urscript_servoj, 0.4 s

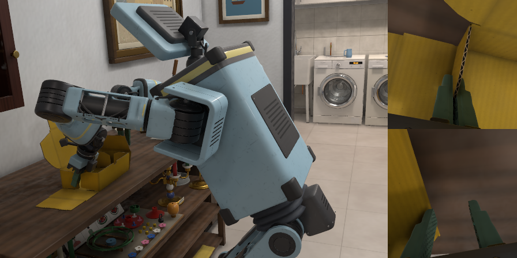R joints 112 37 -81 95 -93 92 -128, 536 -177 889, -2 6 -100, 9 -99 -6, 42. L joints 134 22 -125 105 -115 59 -82, 566 114 829, 46 4 -89, 8 -100 0, 2. Torso joints 374. Base. Camera -366 1176 1344, 39 -89 -25, -92 -39 -5
servoj([1.9526, 0.6522, -1.4150, 1.6618, -1.6197, 1.6137, -2.2324]) # right
rq_move(158) # right
servoj([2.3437, 0.3919, -2.1837, 1.8353, -2.0118, 1.0211, -1.4242]) # left
rq_move(250) # left
set_torso([0.374])
set_base([0.000, 0.000, 0.0000])

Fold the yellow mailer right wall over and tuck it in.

servoj([1.9988, 0.4210, -1.4361, 1.4865, -1.5614, 1.7482, -2.1670]) # right
rq_move(103) # right
servoj([2.3144, 0.3874, -2.2007, 1.8250, -2.0528, 1.0054, -1.4012]) # left
rq_move(255) # left
set_base([0.000, 0.000, -0.0005])
